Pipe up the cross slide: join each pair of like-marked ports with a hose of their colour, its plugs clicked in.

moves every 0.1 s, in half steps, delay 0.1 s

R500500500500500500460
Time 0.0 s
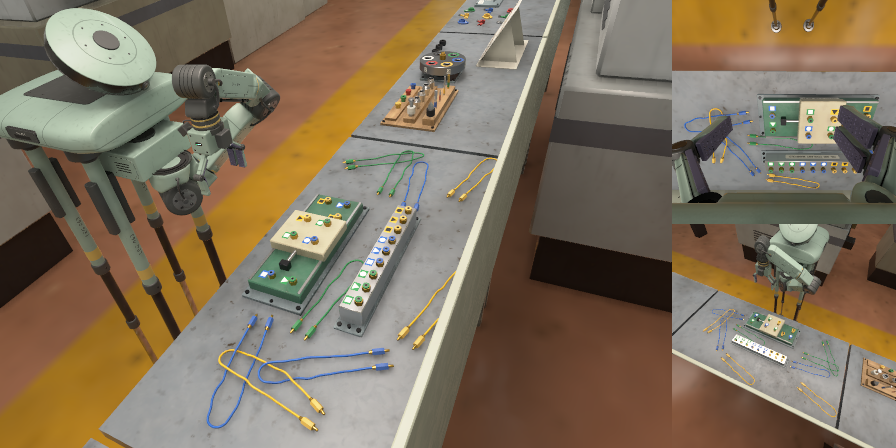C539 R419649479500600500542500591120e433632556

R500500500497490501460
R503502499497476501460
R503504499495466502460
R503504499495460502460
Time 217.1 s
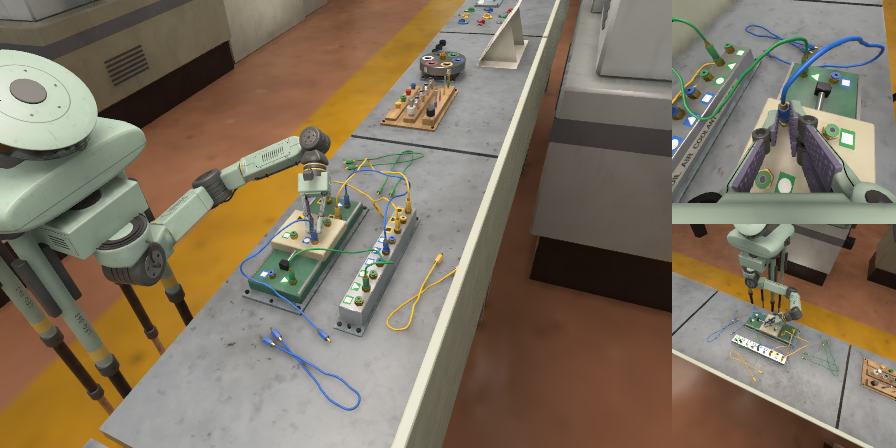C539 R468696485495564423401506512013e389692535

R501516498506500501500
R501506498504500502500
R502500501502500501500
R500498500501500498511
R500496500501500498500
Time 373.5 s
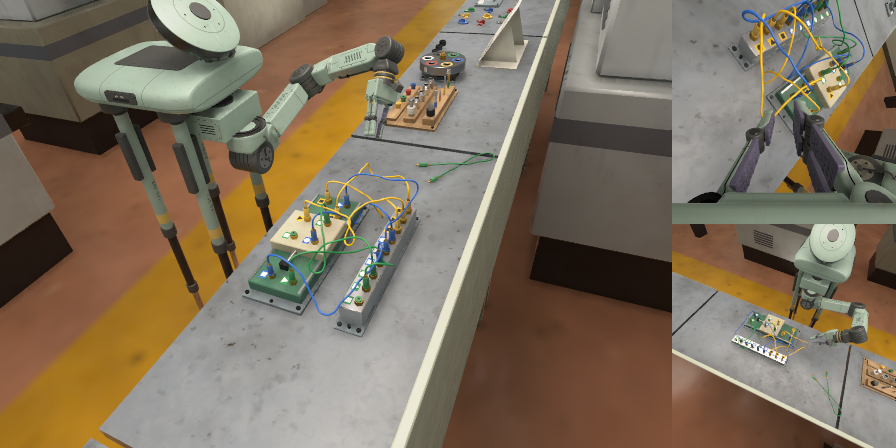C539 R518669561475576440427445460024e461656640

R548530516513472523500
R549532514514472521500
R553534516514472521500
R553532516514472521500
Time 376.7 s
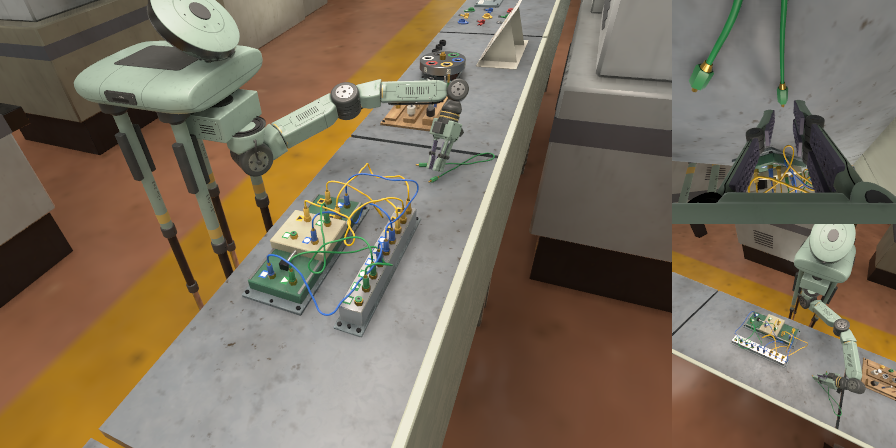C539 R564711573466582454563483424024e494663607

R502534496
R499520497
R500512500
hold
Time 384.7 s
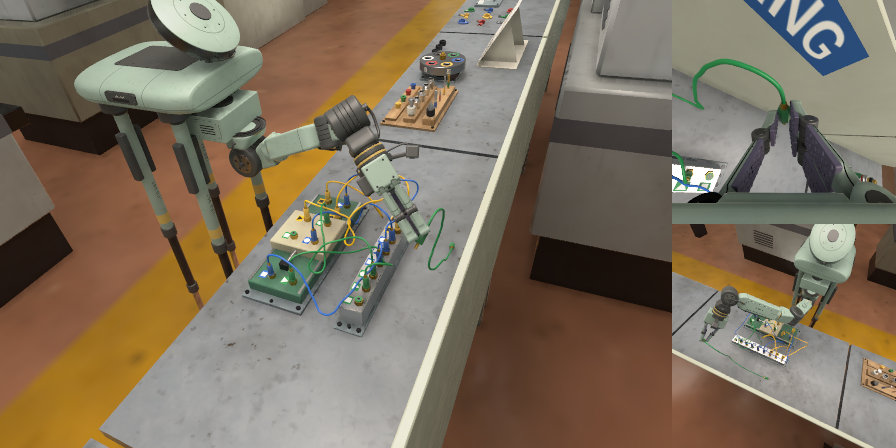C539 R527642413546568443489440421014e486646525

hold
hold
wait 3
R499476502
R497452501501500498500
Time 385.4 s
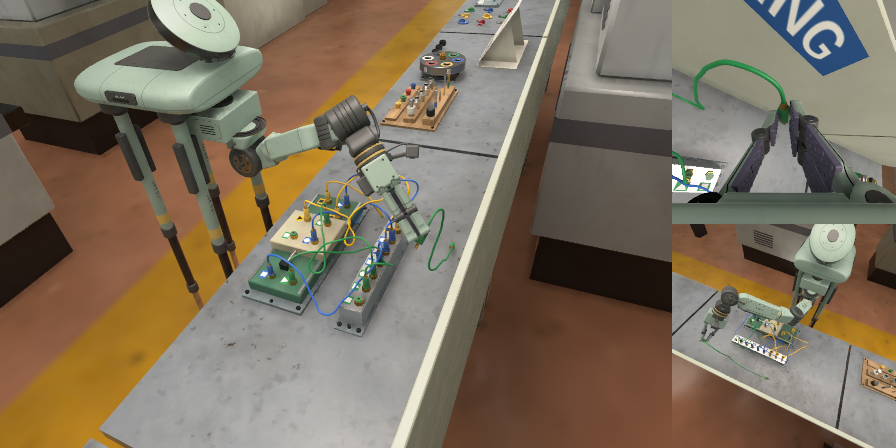C539 R527642413546568443489440421014e486646525

R487446504509500487500e470474475
R475464509519500476500e476486476
R460510515524500472500e504514493
R448552522524500472500e527528514
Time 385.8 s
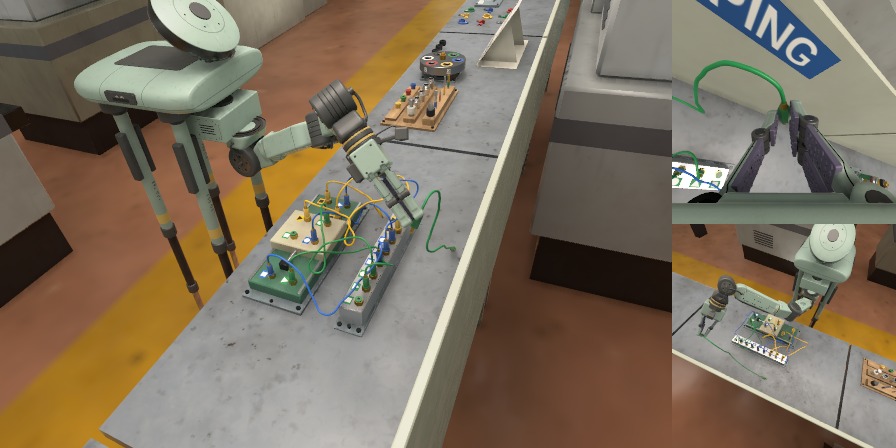C539 R523633414553567448483449416014e481642521

R443578527522500475500e534530526
R440586529520500479500
R439588531518498482500
R437590530518498482500
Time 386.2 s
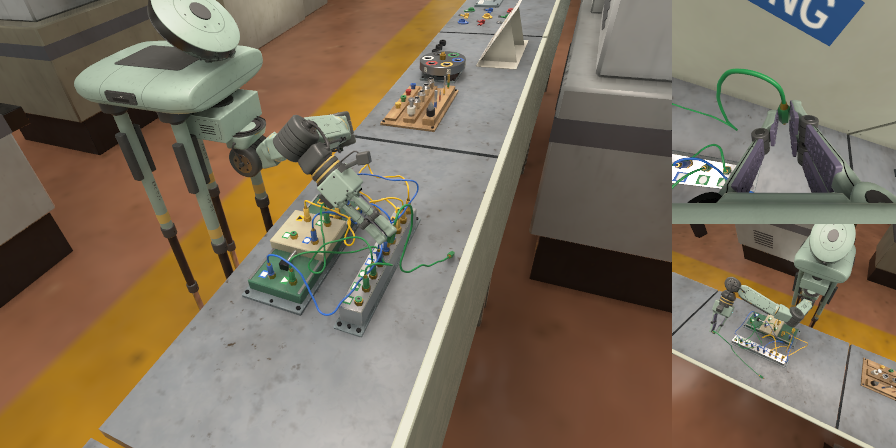C539 R510649420566563458475465410014e487647525

R440590529520498483500
R440590529520498483500
R441592528524500481500
R450592523527500478500e487500477
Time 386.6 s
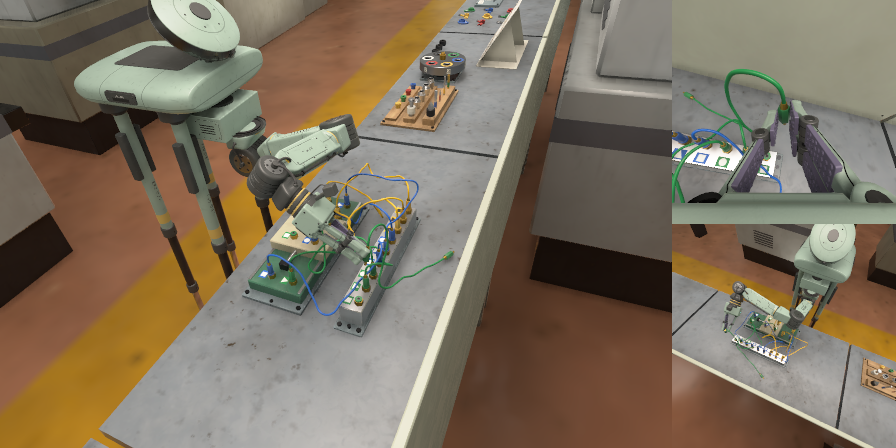C539 R497668427574558467472482406014e490651527

R468586515525498477500e482500470
R482578509522496480500
R494566503514498489500
R502550501
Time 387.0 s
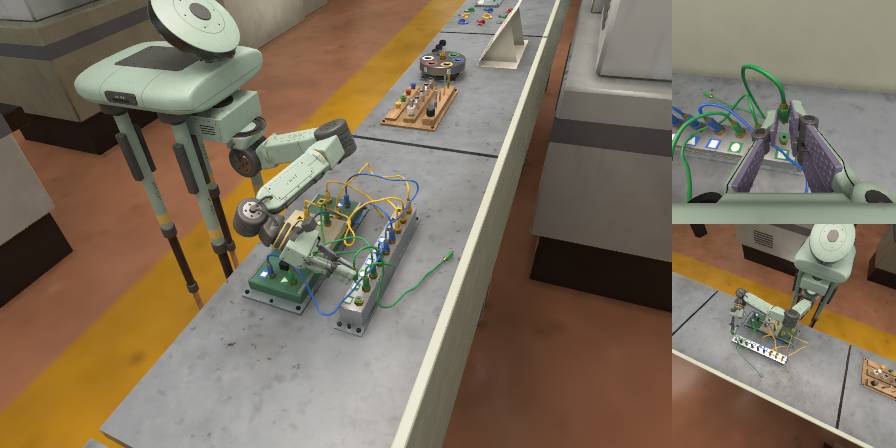C539 R491687429584550477472504404014e487653520

R504528500
R502510501500500500500
hold
hold
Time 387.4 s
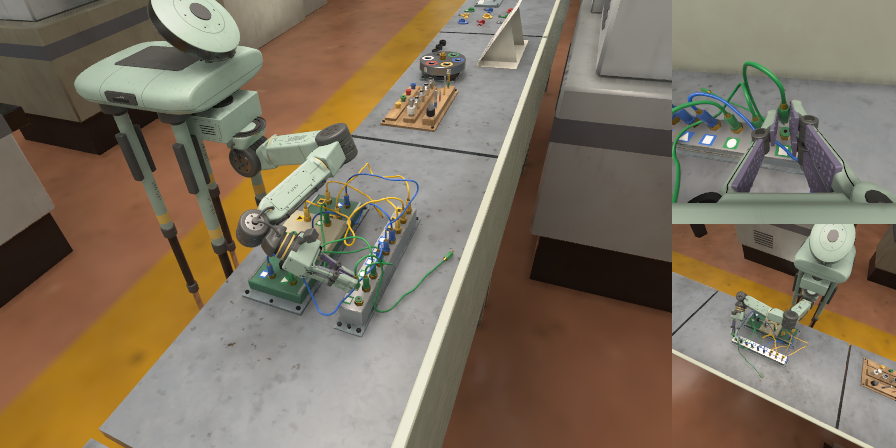C539 R492691429584550478472504404014e487655520

hold
hold
hold
R500498500
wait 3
R502518496
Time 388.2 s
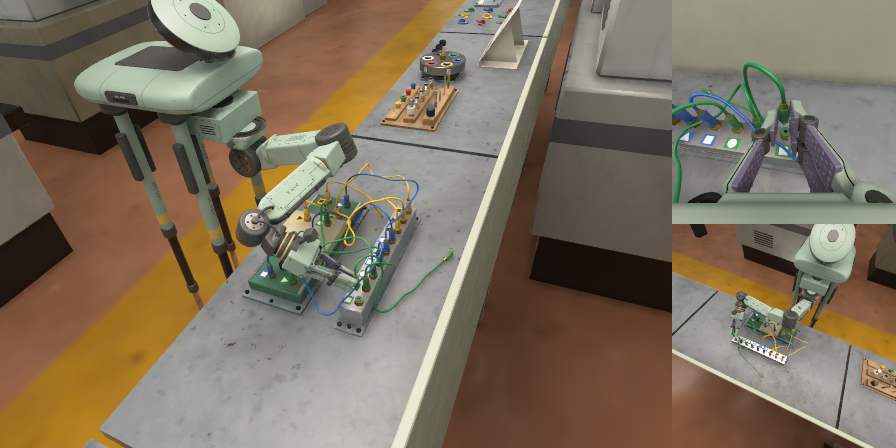C539 R492690429584550478472504404014e487655520

R504536497499500502500
R504538497
R503526499497500501500
R500520500
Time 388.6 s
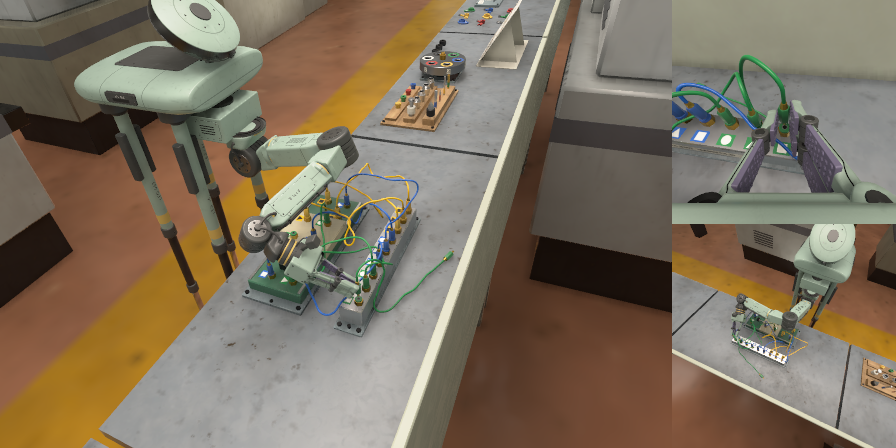C539 R492696429583550478472503404014e488657519

R500520500
R500520500501500503500
R501526498
R502526496503502506500
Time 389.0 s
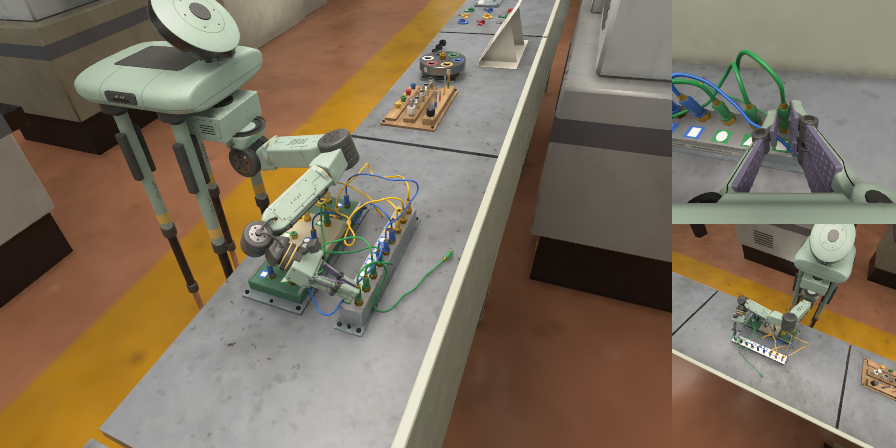C539 R492699429584550477473502404013e488659519

R504528497503502508500
R504532497504500509500
R504534497504500509500
R504534497
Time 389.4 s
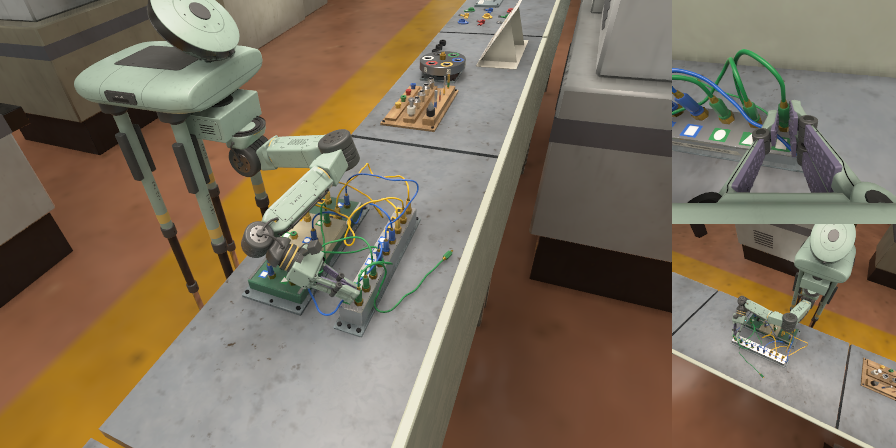C539 R492700429583551477472502404013e489660519

hold
hold
R503516499503502504500
R501506498502500501500
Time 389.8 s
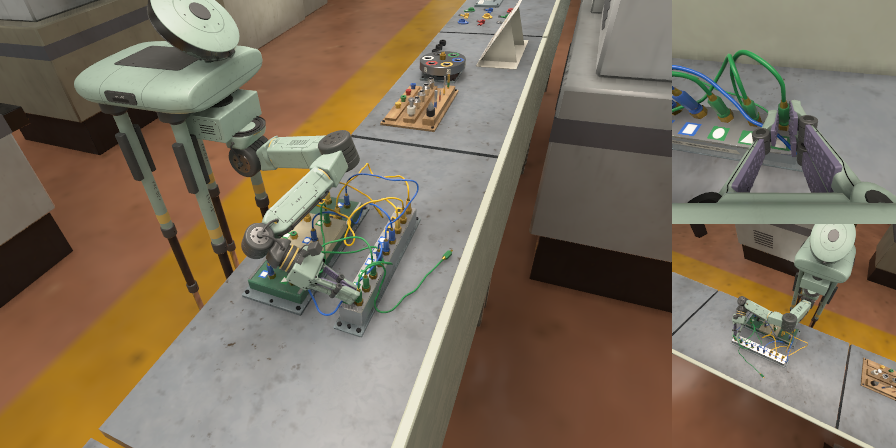C539 R492701429583551477472502404013e489660519

R501500498
R500498500500500500511
R500496500
hold
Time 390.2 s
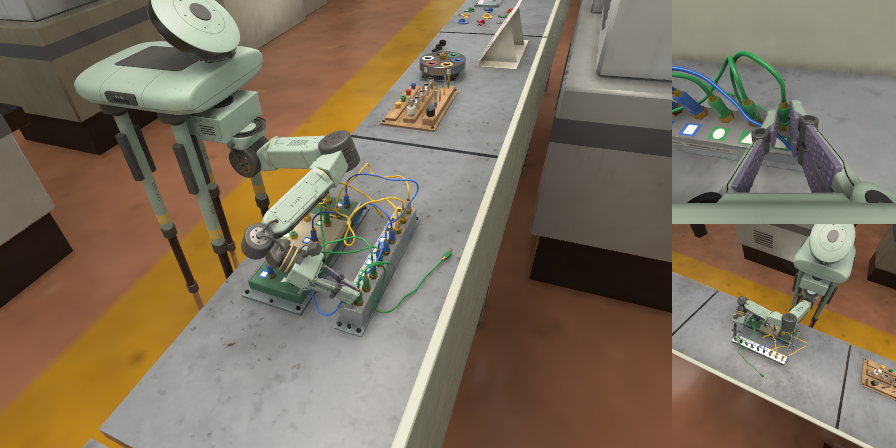C539 R492700429583550477472502404020e489660519

hold
hold
R497500501
R493498501
R485492503
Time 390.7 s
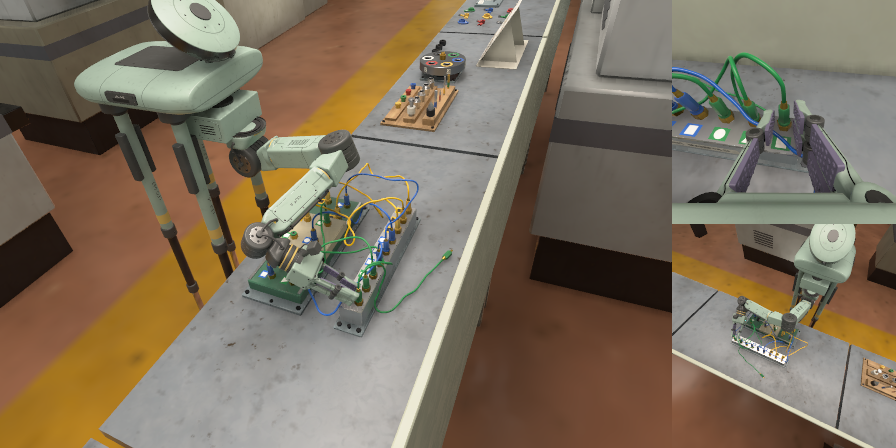C539 R492700429583551477472502404024e488660519

R477484506
R469478508
R466470509
R471450508
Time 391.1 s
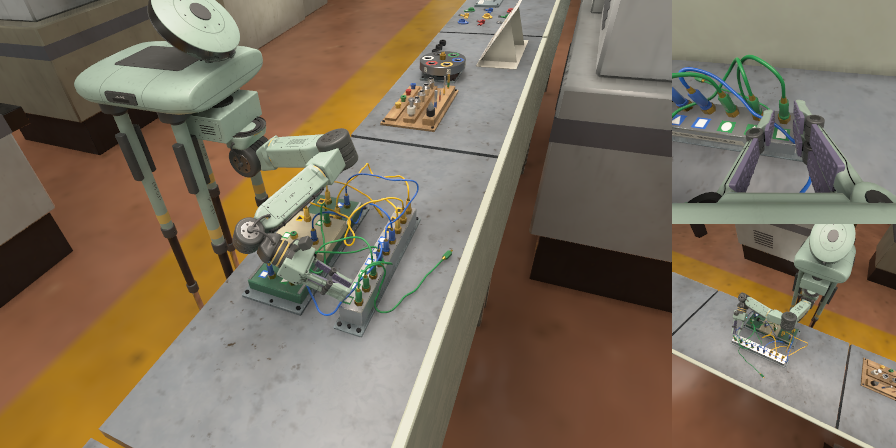C539 R486696431583551477472502404024e487658518

R481430506
R482414504
R481406506
R479406505
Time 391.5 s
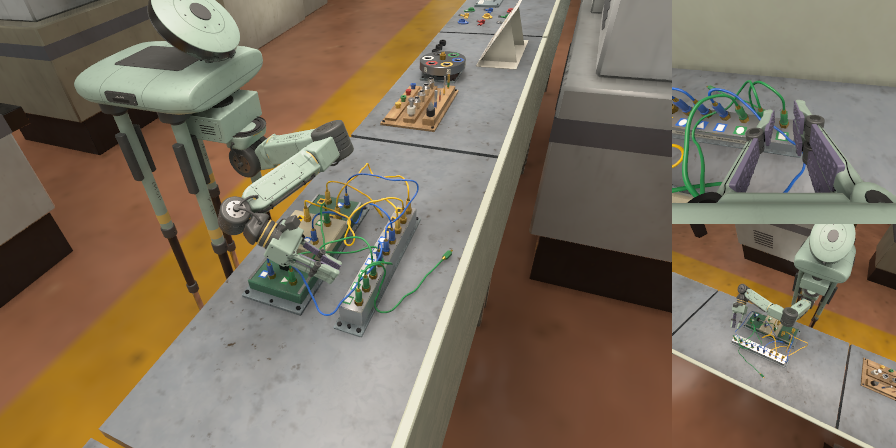C539 R482681432583551477472502404024e485651518

R482412504
R485420503500500500500
R487436504
R492464503
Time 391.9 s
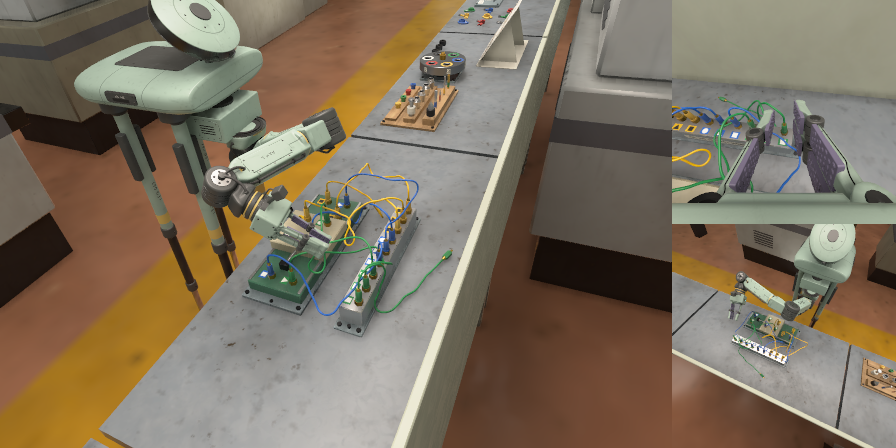C539 R478663433583551477472502404024e480642519

hold
hold
hold
R500500500
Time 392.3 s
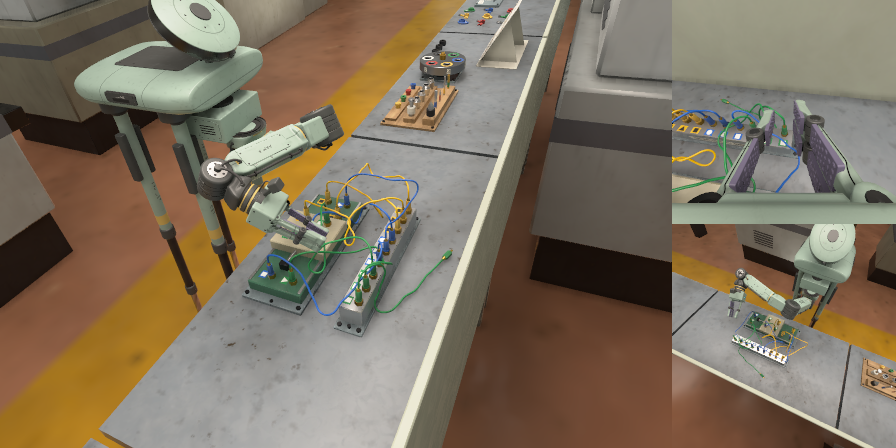C539 R477660433583551477472502404024e479640520

hold
B500498500
B500494500
B500489500
B500483500
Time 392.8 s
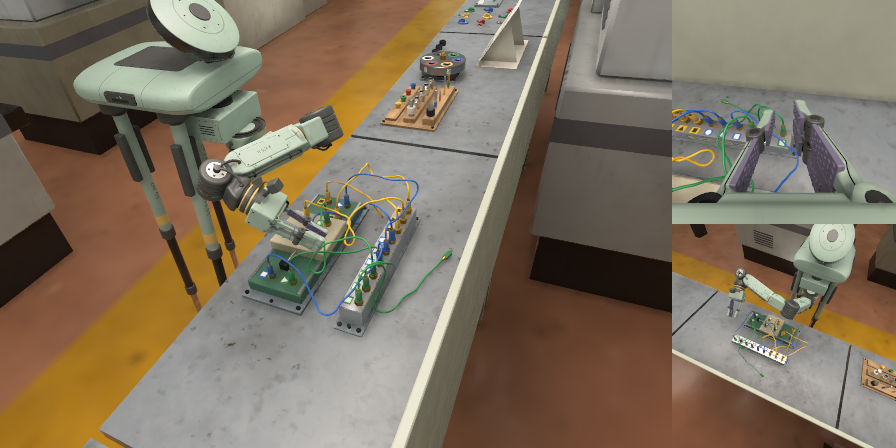C539 R477660432583551477472502404024e479640519

B500477500
B500472500
B500468500
B500464500
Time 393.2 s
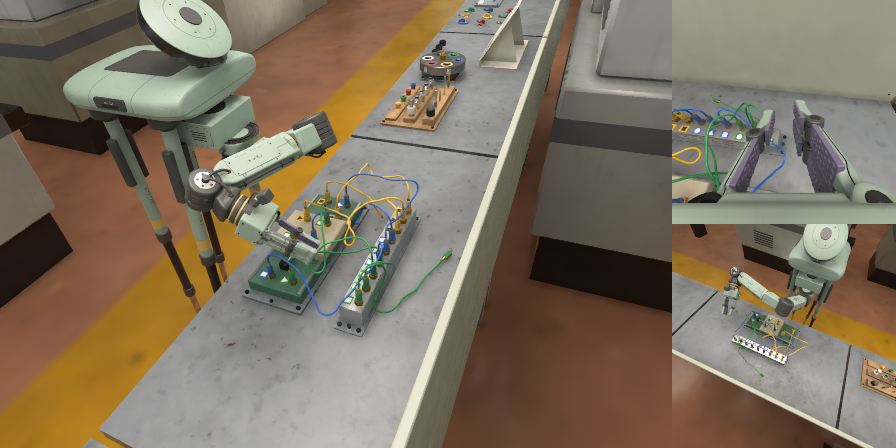C539 R472660422583551477472502404024e475640510

B500461500
B500458500
B500457500
B500457500
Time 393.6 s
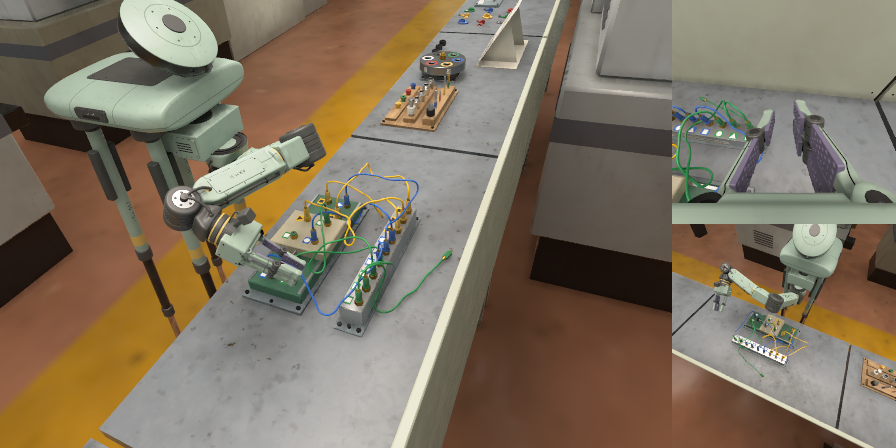C539 R464660405583551477472502404024e466640491

B500458500
B500460500
B500463501
B500466500
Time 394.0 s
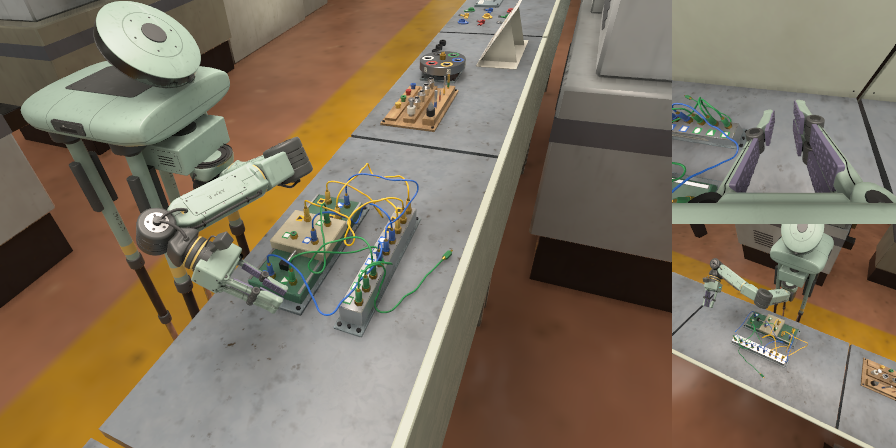C539 R458660391583551477472502404024e460640479

B500469500
B500474500
B500479500
B500485500
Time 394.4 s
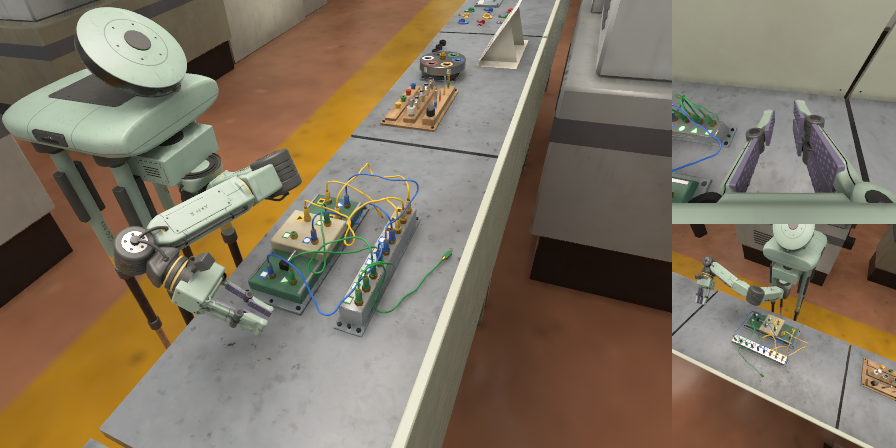C539 R452660378583551477472502404024e454640465

B500490500
hold
hold
hold
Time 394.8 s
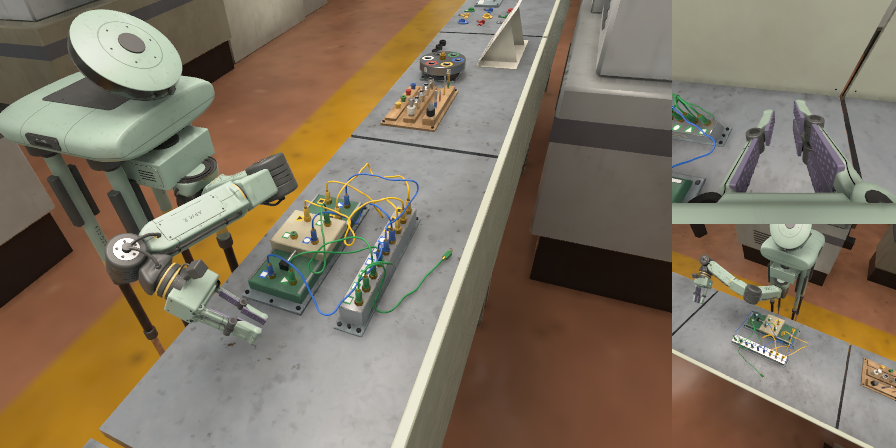C539 R451660376583551477472502404024e452640463

hold
hold
R502482513502500501500
R508464529506502501500
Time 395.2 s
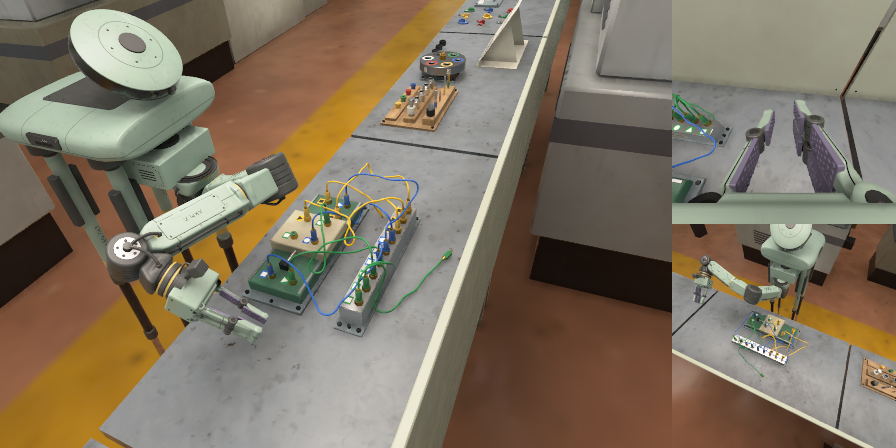C539 R451659377583551477472502404024e453640463

R528462546520506501500
R547476556532510503500
R561488561537512506500
R563494560537512506500
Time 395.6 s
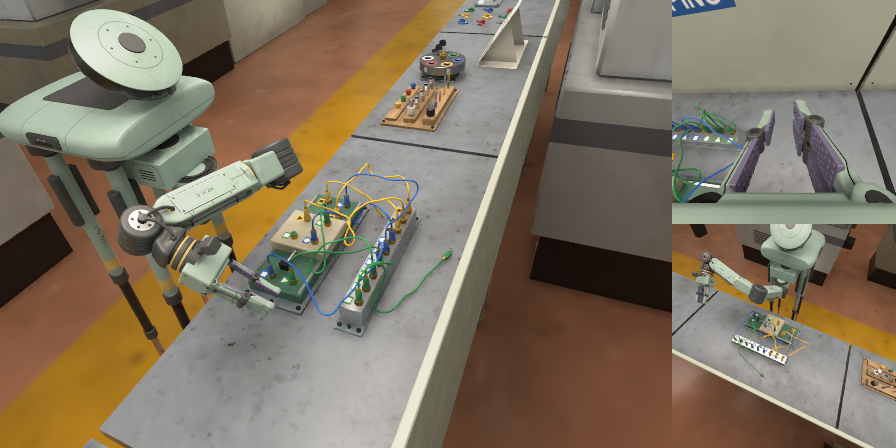C539 R458653387581556481467517407024e455636471

R566496559537512506500
R564496558537514508500
R566496559537514508500e520502553
R564498558537514508500e517504549
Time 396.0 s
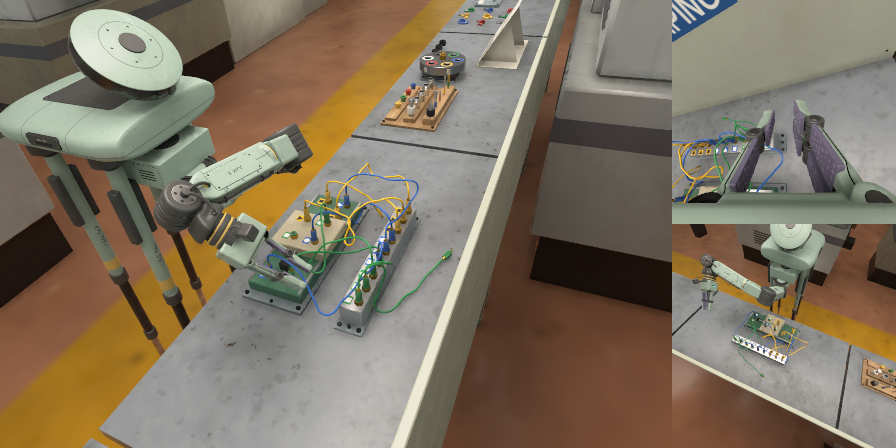C539 R474652401576565491455542421024e461635487

R566498559536514510500e515502549
R566496559536516510500e512500547
R564498558534516509500
R564502558535516511500
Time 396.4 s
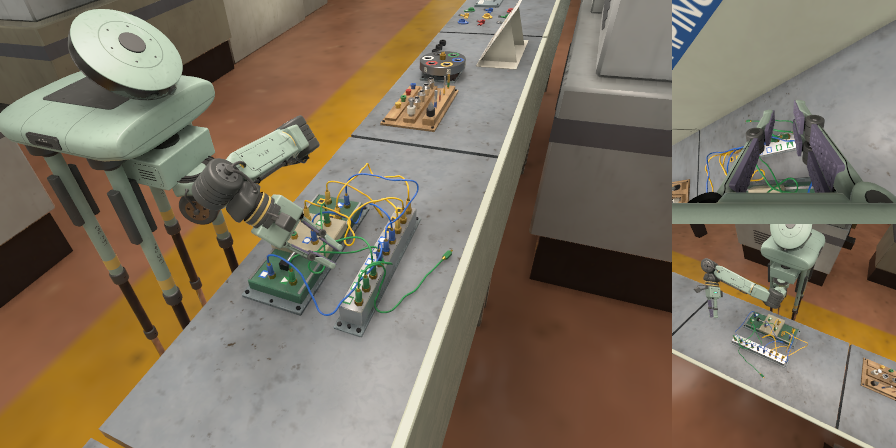C539 R488651414570571500443556440024e464635497

R565506556535516511500
R565510556535518511500
R562516555532518512500
R564522556531518514500
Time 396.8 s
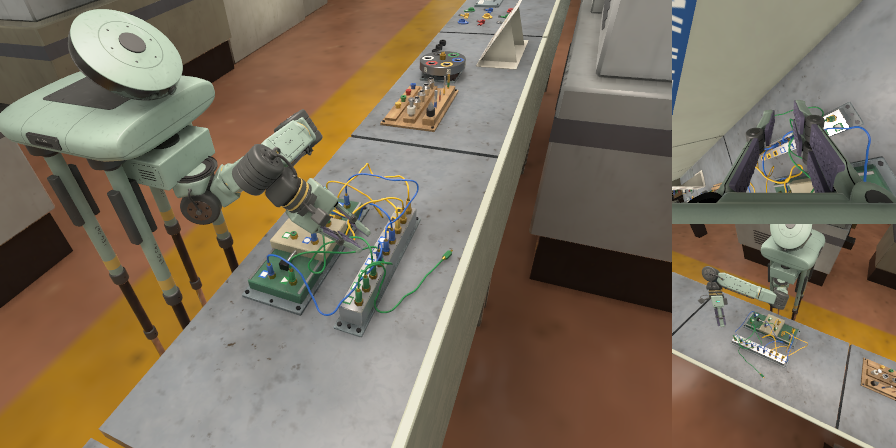C539 R502653426564576510431563463024e466636505

R561528552531518514500
R563530553533520515500
R561532552531520514500e510518519
R562532555530520516500
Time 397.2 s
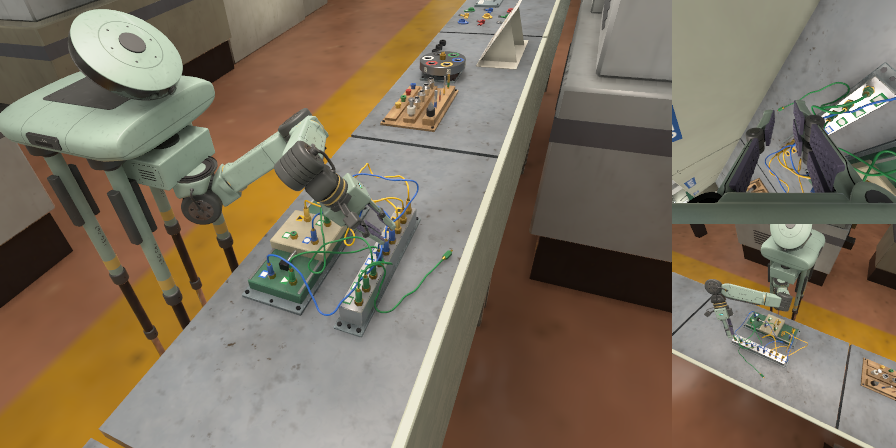C539 R514659436559579518422561485024e467638509

R561528552529520517500
R563524553531520518500
R563520553529520517500
R564518554529520517500
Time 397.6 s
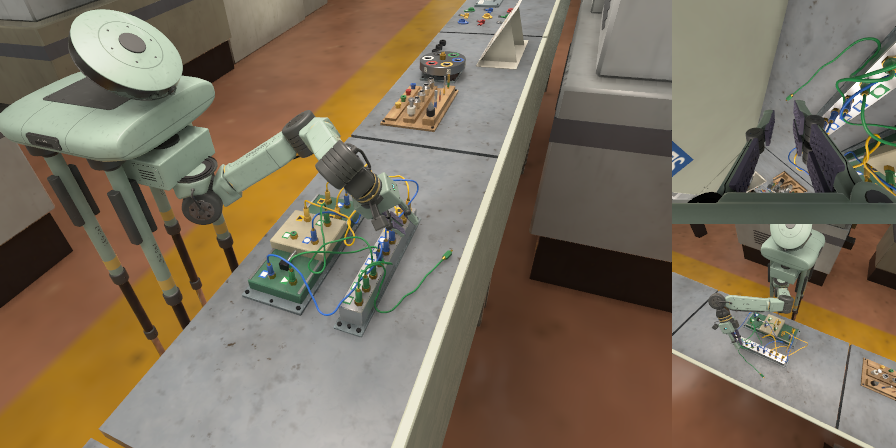C539 R527665447551581528414550510024e468641512

R564516554527520518500
R566516555528520519500
R563520553527520521500
R561528552527520521500
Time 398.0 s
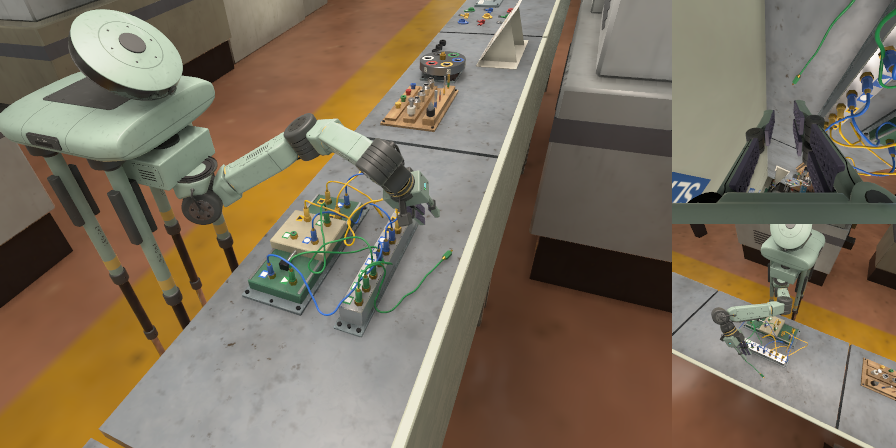C539 R541668459544582537411534531024e469642511

R558540548525522522500
R553552541525522522500
R543564534525520522500
R533568524523518521500
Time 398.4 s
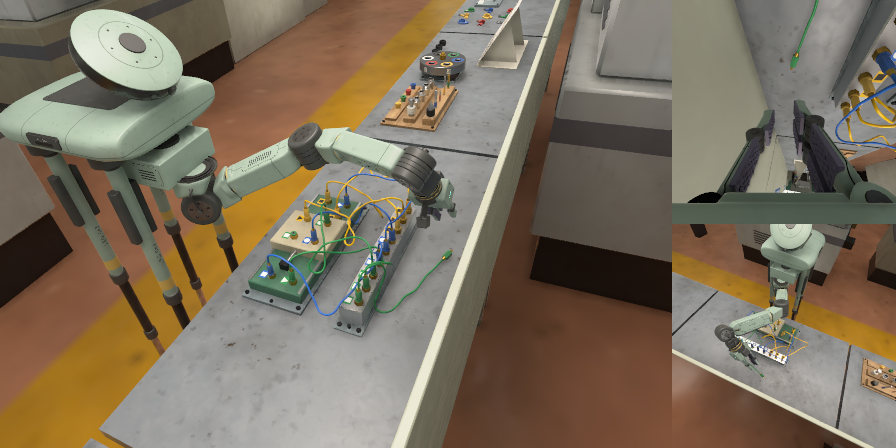C539 R554680469535581548414508551024e472649505

R519544512515512515500
hold
hold
hold
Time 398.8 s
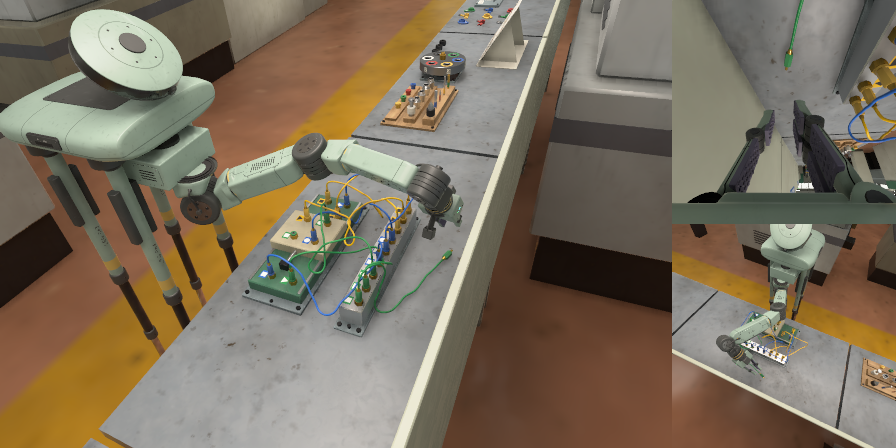C539 R556685471533579551417499555024e473652503

R508536506509508509500
R515570510518516521500
R515588510522520527500
R508580506519516524500
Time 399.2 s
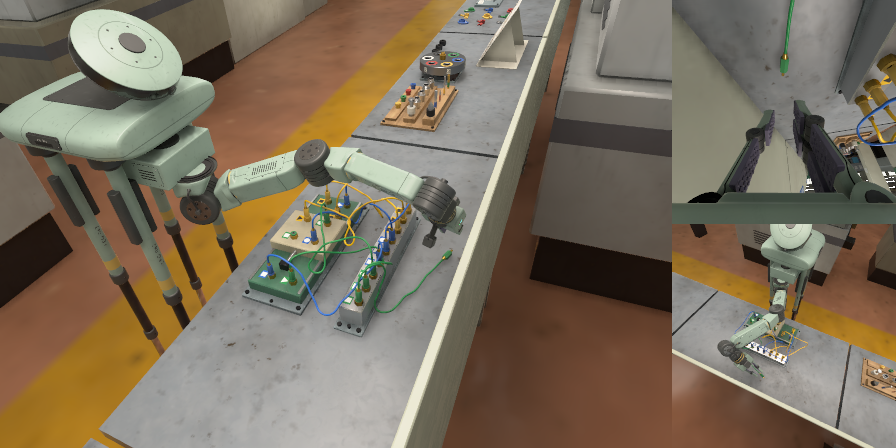C539 R558695472529578555422486561024e475656501

R502566505514512516500
R498550504508508511500
R499528502
hold
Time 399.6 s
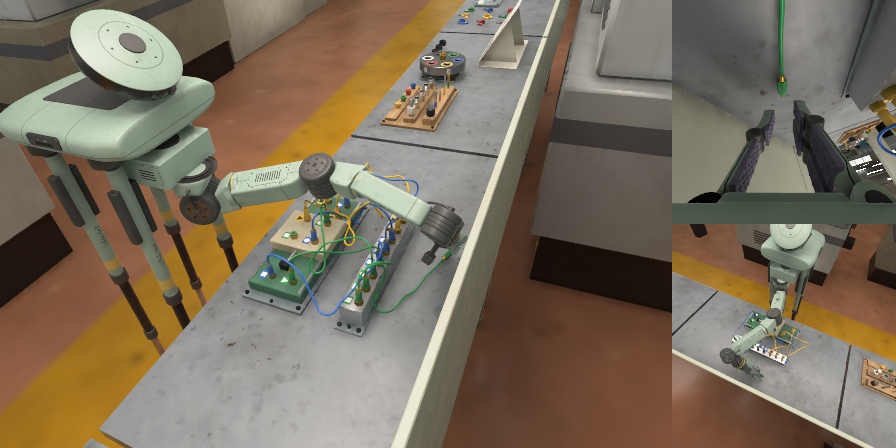C539 R559708474525576560430471565024e476664497

hold
hold
R495524506
R492546511501498498500
R493548510
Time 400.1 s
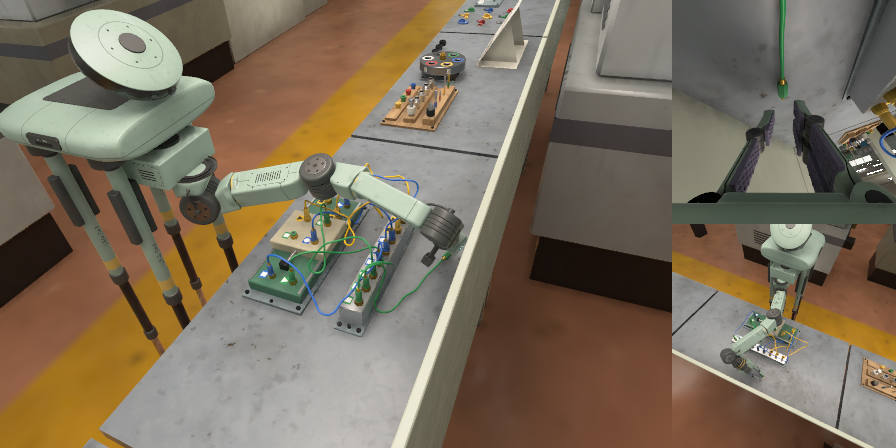C539 R558710474525576560430472565024e477665498

R495534506
R496520503
R499512502
hold
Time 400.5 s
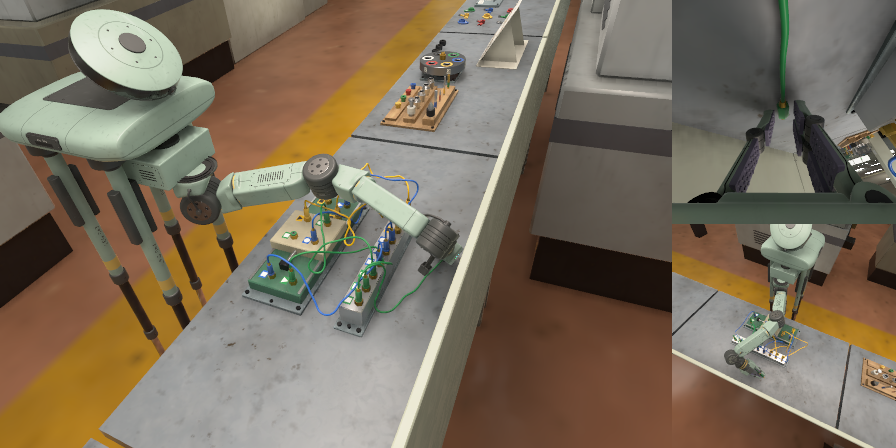C539 R557718475525575561429472564024e478668502

R500502500
R500500500500500500476
hold
hold
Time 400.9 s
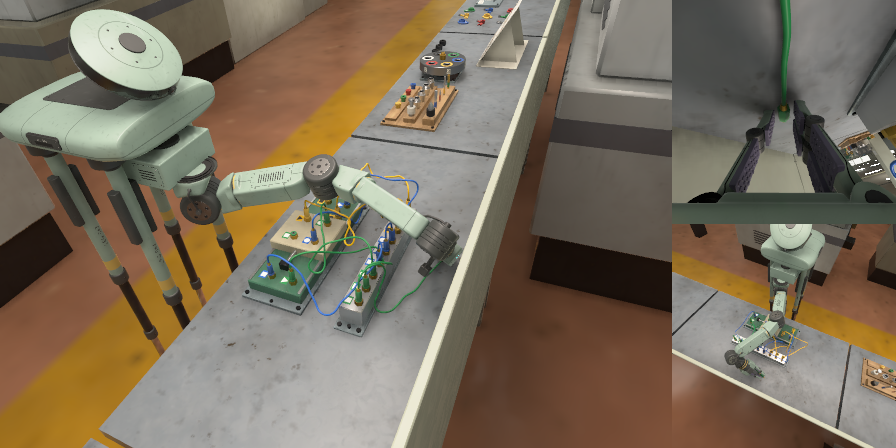C539 R557719475525575561429472564022e478668502

hold
hold
hold
hold
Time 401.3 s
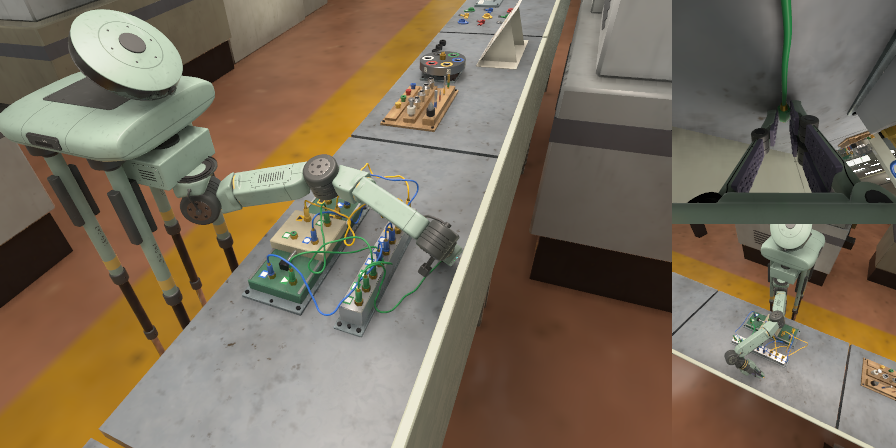C539 R557719475525575561429472564014e478668502

hold
hold
hold
hold
